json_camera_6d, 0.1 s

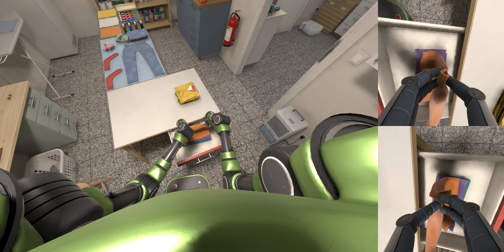R 140 -19 975, -9 32 95, 52 83 -23, 0, tips 0 -9 144, 12 4 146, -12 4 145. L -48 34 952, -2 30 95, -35 -90 27, 0, tips 0 10 145, 12 -7 147, -12 -6 147. Base. Head -9 63. Camera 1743, 0 -45 -89
{"right": {"position": [0.140, -0.019, 0.975], "rotation": [0.852, -0.469, 0.233, 0.517, 0.825, -0.228], "gripper": 0.000, "thumb": [0.000, -0.009, 0.144], "index": [0.012, 0.004, 0.146], "middle": [-0.012, 0.004, 0.145]}, "left": {"position": [-0.048, 0.034, 0.952], "rotation": [-0.938, 0.326, -0.120, -0.347, -0.898, 0.272], "gripper": 0.000, "thumb": [0.000, 0.010, 0.145], "index": [0.012, -0.007, 0.147], "middle": [-0.012, -0.006, 0.147]}, "base": [0.000, 0.000, 0.000], "head": [-0.152, 1.100]}

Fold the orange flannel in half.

{"right": {"position": [0.146, -0.021, 0.931], "rotation": [0.847, -0.479, 0.229, 0.524, 0.825, -0.212], "gripper": 0.000, "thumb": [0.000, 0.016, 0.129], "index": [0.012, -0.016, 0.135], "middle": [-0.012, -0.013, 0.136]}, "left": {"position": [-0.042, 0.033, 0.908], "rotation": [-0.938, 0.328, -0.115, -0.347, -0.902, 0.257], "gripper": 0.000, "thumb": [0.000, -0.019, 0.128], "index": [0.012, 0.016, 0.135], "middle": [-0.012, 0.016, 0.134]}, "base": [0.000, 0.000, 0.000], "head": [-0.152, 1.100]}
